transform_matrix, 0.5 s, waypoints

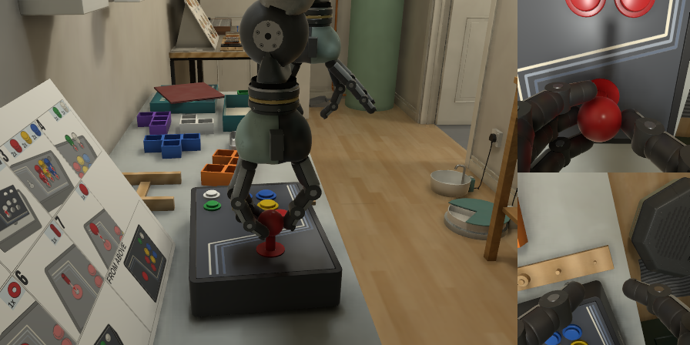R 474 -42 164, -1 1 -100, -95 -32 0, 29, tips 0 -24 145, 23 103 129, 0 23 146, -23 102 130. L 410 261 102, 0 0 -100, -87 -49 0, 29, tips 0 21 144, 23 -14 145, 0 -25 147, -23 -14 145. Base. Camera 172 779 404, 41 -83 -38, -90 -44 -1
right matrix: 0.317 -0.949 -0.007 0.474 -0.948 -0.317 0.006 -0.042 -0.008 0.005 -1.000 0.164; gripper: 0.029; thumb: 0.000 -0.024 0.145; index: 0.023 0.103 0.129; middle: 0.000 0.023 0.146; ring: -0.023 0.102 0.130
left matrix: 0.485 -0.874 -0.002 0.410 -0.874 -0.485 0.003 0.261 -0.004 0.000 -1.000 0.102; gripper: 0.029; thumb: 0.000 0.021 0.144; index: 0.023 -0.014 0.145; middle: 0.000 -0.025 0.147; ring: -0.023 -0.014 0.145
base: 0.000 0.000 0.000

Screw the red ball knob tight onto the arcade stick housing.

right matrix: 0.317 -0.948 -0.007 0.474 -0.948 -0.317 0.006 -0.042 -0.008 0.005 -1.000 0.164; index: 0.023 0.103 0.128; ring: -0.023 0.101 0.130
left matrix: 0.514 -0.858 -0.004 0.412 -0.858 -0.514 0.001 0.261 -0.003 0.003 -1.000 0.102; gripper: 0.030; thumb: 0.000 0.022 0.144; index: 0.023 -0.015 0.145; middle: 0.000 -0.026 0.147; ring: -0.023 -0.015 0.145
base: 0.000 0.000 -0.001
